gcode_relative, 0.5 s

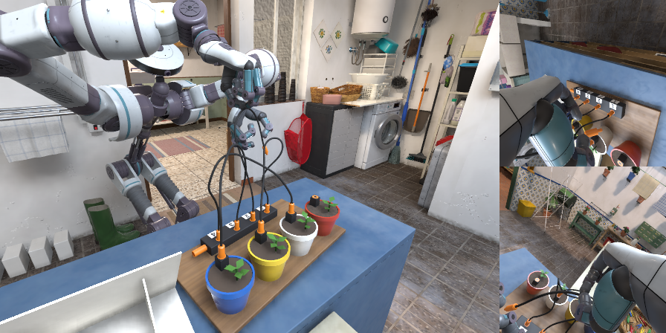R 814 -241 348, 18 -2 -98, 98 -9 18, 0, tips 24 48 134, 28 65 136, 9 55 79. L 795 -136 235, 79 -11 -60, 46 76 47, 16, tips 24 -33 133, 26 -84 135, 9 -54 93. Base. Camera 1167 -744 455, -51 76 -39, 83 56 0

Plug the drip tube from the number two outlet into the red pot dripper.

T2 G91 G1 X19.6 Y-3.3 Z-13.0 A0.0 B0.0 C0.0 S14.0
T2 M100 (thumb) 0.0 -1.0 0.0
T2 M100 (index) 0.8 1.3 0.1
